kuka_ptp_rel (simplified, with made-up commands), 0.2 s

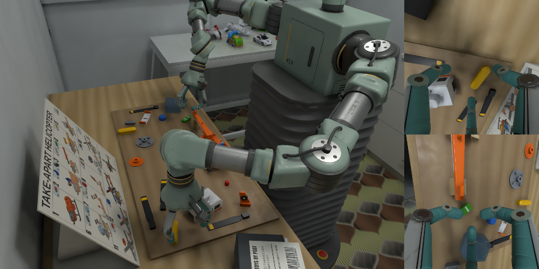R joints 97 64 -123 138 -148 62 -82, 402 -236 66, 37 24 -90, 84 -49 21, 34, tips 0 -25 133, 21 12 133, -21 12 133. L joints 72 36 -73 74 -143 112 41, 587 266 53, 0 1 -100, 75 66 1, 87, tips 0 52 147, 44 -26 147, -45 -26 147. Torso joints 356. Base. Camera 734 745 686, -31 -75 -58, -93 37 2

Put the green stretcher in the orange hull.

R: PTP_REL {A1 -2.40, A2 -0.35, A3 0.00, A4 -0.94, A5 -2.27, A6 -0.88, A7 1.08}
L: PTP_REL {A1 0.00, A2 0.02, A3 0.00, A4 0.05, A5 -0.01, A6 0.01, A7 0.03}
L: GRIP(87.4)
